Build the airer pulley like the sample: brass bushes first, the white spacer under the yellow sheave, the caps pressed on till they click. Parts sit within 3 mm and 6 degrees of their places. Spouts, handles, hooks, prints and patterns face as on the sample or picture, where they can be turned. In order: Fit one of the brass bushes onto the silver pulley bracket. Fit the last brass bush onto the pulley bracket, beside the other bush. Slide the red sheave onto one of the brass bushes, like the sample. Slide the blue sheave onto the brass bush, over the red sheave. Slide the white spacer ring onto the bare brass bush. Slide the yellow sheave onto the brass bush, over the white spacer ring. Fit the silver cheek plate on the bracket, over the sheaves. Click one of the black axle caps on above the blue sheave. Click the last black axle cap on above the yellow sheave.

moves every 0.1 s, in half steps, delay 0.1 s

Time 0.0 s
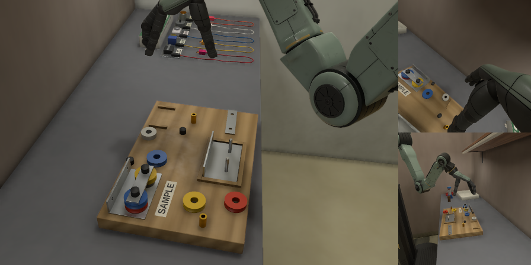C539 R493589434500600500400500507115t519487648i527625649m505626650r484626645e565580380

hold
B496500500
B485500500
B471500500
B460500500
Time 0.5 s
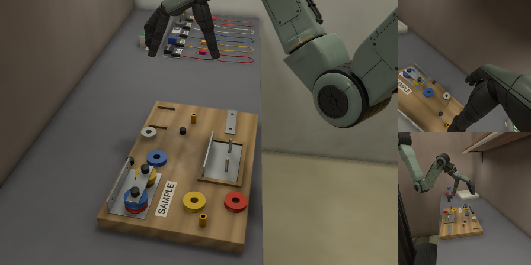C539 R496590434501600500400501507115t519487648i527625649m505626650r484626645e568580380

B453500500
B452500500
B456500501
B465500501
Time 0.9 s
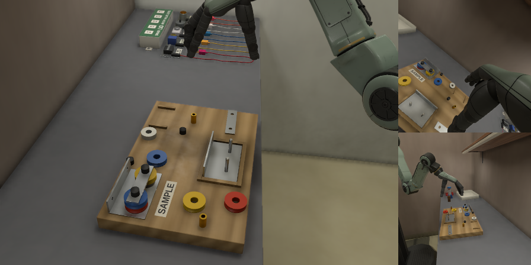C539 R518589433500600500400500507115t519487648i527625649m505626650r484626645e587580378

B477500500
hold
hold
hold
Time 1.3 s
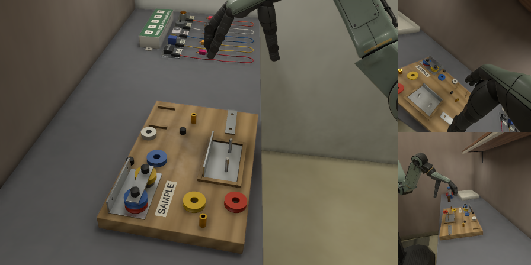C539 R527589432499600500400499507115t519487648i527625649m505626650r484626645e598581377

hold
hold
hold
hold
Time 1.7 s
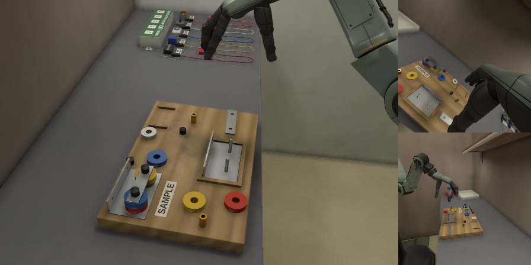C539 R526589432500600500400500507115t519487648i527625649m505626650r484626645e597580378

hold
hold
hold
Ri501500500m501500500r500488501
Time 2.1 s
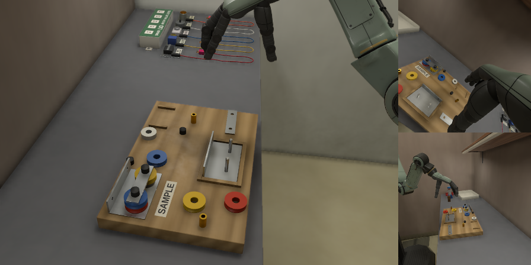C539 R525589432500600500400500507115t519487648i527625649m505626650r484626645e597580378

Ri502500500m502500500r500451492
Ri503500500m502500500r502430465
Rm502500500r503440438
Rr504472445
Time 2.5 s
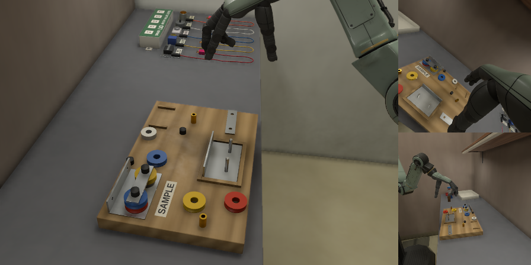C539 R526589432500600500400500507115t519487648i530625649m507626650r484563624e597580378

hold
Rr500500491
Ri500499500
R497500490500504500500t500504501i500494501m500496500
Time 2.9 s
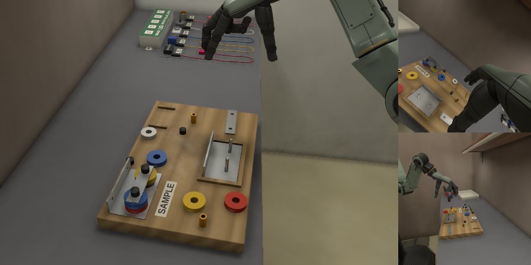C539 R526589432500600500400500507115t519487647i530625649m508626650r487548580e597580378

R493500477500512500500t500507501i500491501m500493500
R489500457500522500500t500510501i500489500m500490500
R482502436500528500500t500510500i500489500m500489500
R475506416500530500500t500510500i500490500m500489500
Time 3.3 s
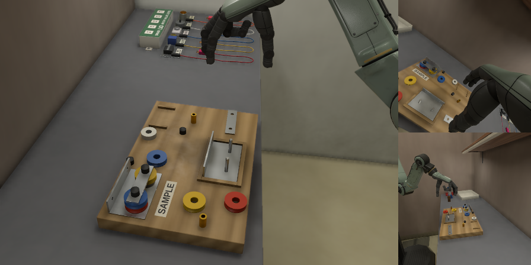C539 R524589425500600500402500519100t520496649i530613650m508617650r487548580e598582373

R472508403500530500500t500510500i500490500m500489500
R472512400500530500500t500511500i500490500m500489500
R471518401500530500500t500511500i501489500m500489500
R472524406500528500500t500511500i501489500m500489500
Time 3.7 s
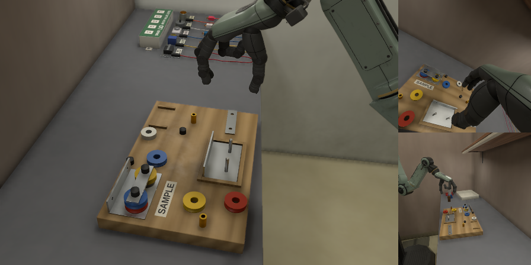C539 R518592404500600500409500542073t520509649i530600650m508603650r487548580e602586359

R474530409500528500500t500510500i500489500m500489500
R476536410500528500500t500510500i500489500m500489500
R474546411498528501500t500509500i500494500m500489500
R475558416498530501500t500509500i500495500m500495500
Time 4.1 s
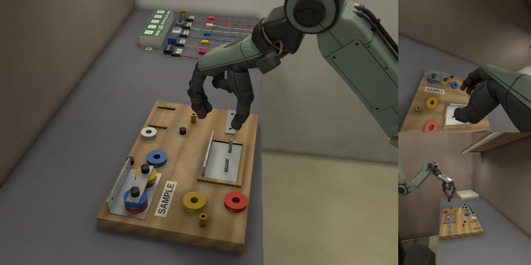C539 R512599384500600501421500561047t520521649i531586650m508589650r487548580e607588349

R477570424500530500500t500503500i500498500m500496500
R481582435500530500500t500503500
R485592449498530501500t500502499i500498499m500497499r500500499
R490592464498530501500t499500500i500500499m501500500
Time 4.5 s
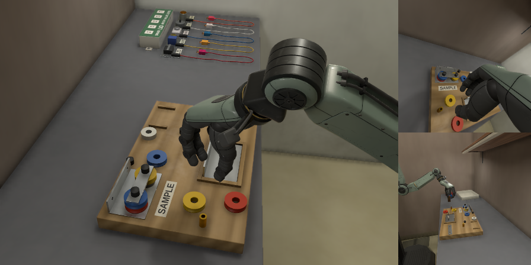C539 R507615368501600501437500578037t520527649i531583650m508583650r487548580e610589344

R495582478498530501500t500501500i500501500
R495564488498528501500m500501500
R499544496498522501500i500500501r500500501
R500526500500514500500
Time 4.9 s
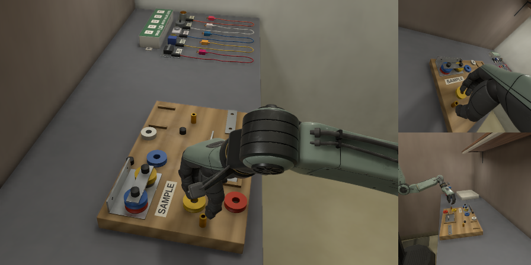C539 R506632363500600500455500590036t519528649i531584650m508583650r487548579e608588343

R500510500500508500500
R500502500500502500500
R500498500
hold
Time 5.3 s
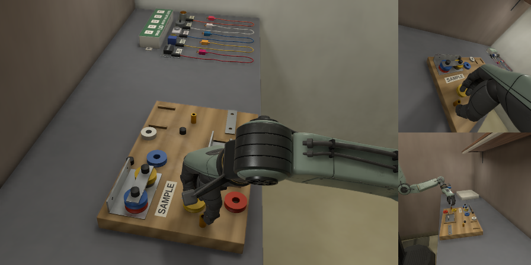C539 R506634363500600500460500592035t520529649i531583650m508583649r487548580e607588343

hold
R501520502t500501500i500498499
R503538503t500504500i500494499m500496500
R503538503t500508500i500491500m500493500
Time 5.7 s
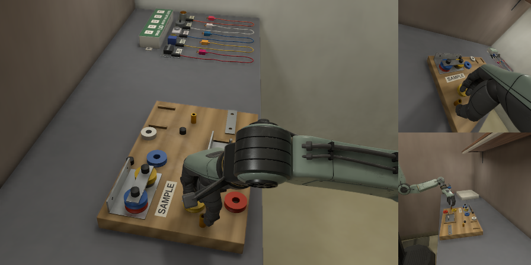C539 R506637363500600500460500592034t520529649i531582650m508583649r487548580e607588343

R501530502t500510500i500489500m500490500
R502522499t500511500i500491500m500489500
R502512499t500506500i500496500m500496500
Rt500504500i500497500m500496500
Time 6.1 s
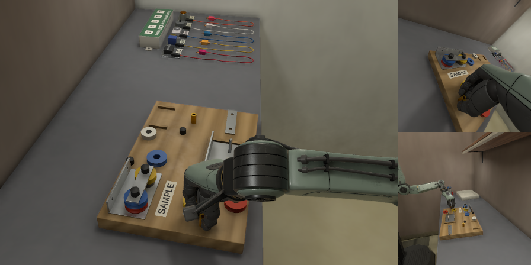C539 R506643364500600500460500592011t520541649i531570650m508571650r487548580e608588343

Rt500501500i500499500m500499500r500500499
Rt500505498i499497499m500497499r500501498
Rt501509497i499495498m500496498r500500496
Rm500495498
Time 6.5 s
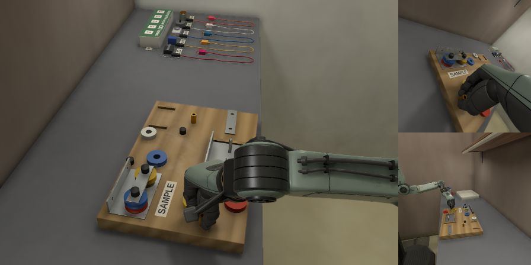C539 R506644364500600500460500592007t520543648i531568650m508570649r487549579e608588343

R500494500r500500496
R500486500r500500497
R501468504r500500497
R505454512r500500497
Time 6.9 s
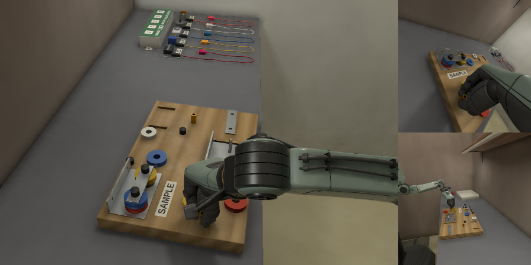C539 R506641364500600500460500592005t520544648i531567649m508569649r487548574e608588343

R513446536500498500500
R522448560r500501497
R528458576500498500500
R532472586500496500500r500501497
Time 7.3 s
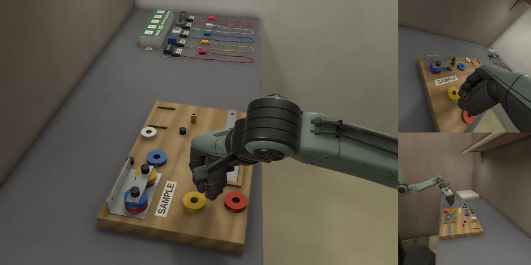C539 R510630373500600500459500591005t520544648i531567649m508569649r487549571e610589344

R534484589
R533492588502498499500
R529496577t500507498r500502499
R525500563503498500500
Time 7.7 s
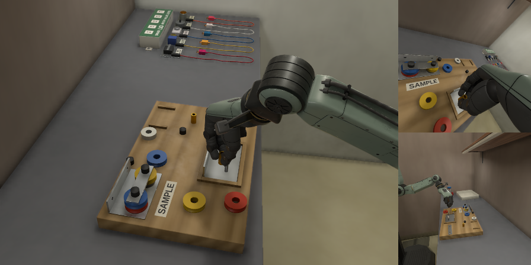C539 R517627393500600499456501590005t520544648i531567649m508569649r487550568e615589345

R516500544501498502500
R509500526
R505500512
R503500503502500499500
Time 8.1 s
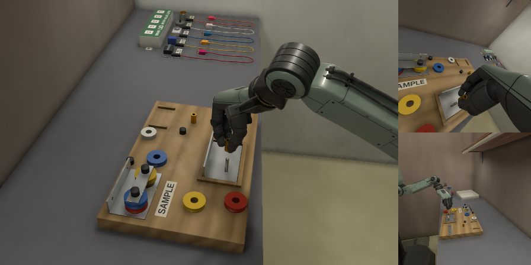C539 R520627401500600500455500589005t520544648i531567649m508569649r487551568e616589346

hold
hold
R498512494506500500500
R498524491510500499500
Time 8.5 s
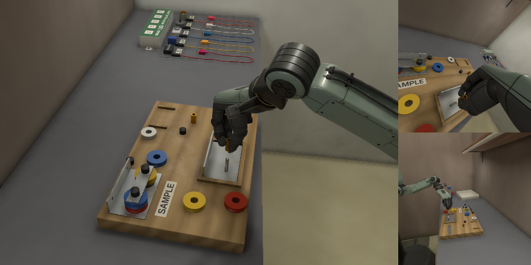C539 R521627402500600501455499589005t520544648i531567649m508569649r487551568e616589346

R501524492
R500518497
R500514500
R500514500
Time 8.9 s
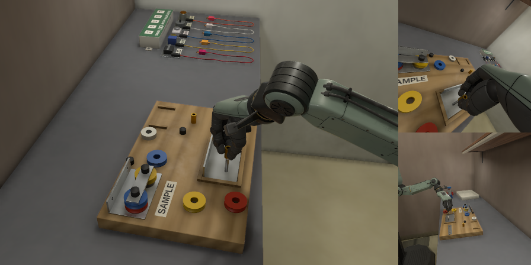C539 R520632400501600504455496589005t520544648i531567649m508569649r487551568e618589345

R500522500
R500532500
R500538500
R500534500501500502500
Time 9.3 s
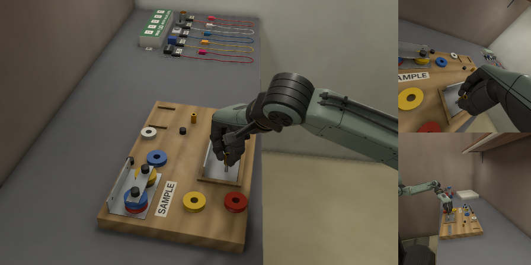C539 R520638400501600504455496589005t520544648i531567649m508569649r487551568e618589345

R500520500
hold
hold
hold
R500504500t500504499i500498500m500498499
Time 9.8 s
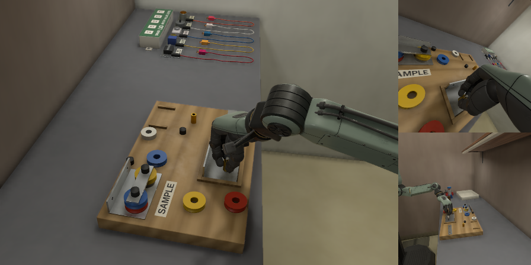C539 R520641401500600505455496589005t520544648i531567649m508569649r487551568e619589345

R500508500t501500500i500499500m500499500
Rt500499500i500501500m500501500
hold
Rt500499500i500502500m500501500
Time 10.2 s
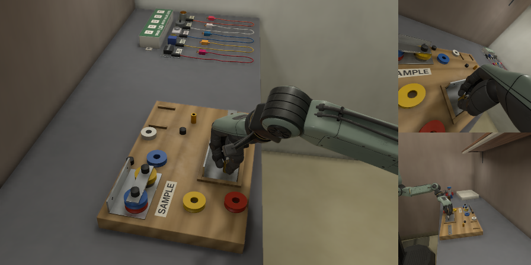C539 R520642401500600505455496589007t520542648i531567649m508570650r487551568e619589345

R500498500i500502500m500502500
R500488500t500495500i500506500m500506500r500500501
R500478500t500491500i500510500m500509500r500498505
R498460504t500489500i500512500m500510500r500499506
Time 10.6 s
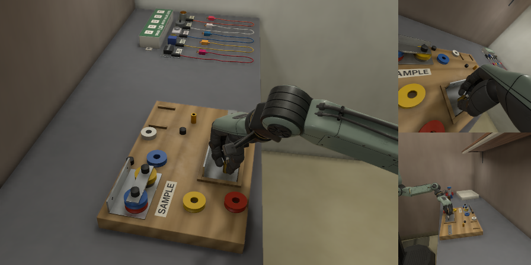C539 R520641401500600505455496589012t520541648i531571649m508573649r487552568e619589345

R493448514497500500500m500507500r500499506
R482450544t500495500r500499506
R472460574r500499505
R466476590499500498500r500499504
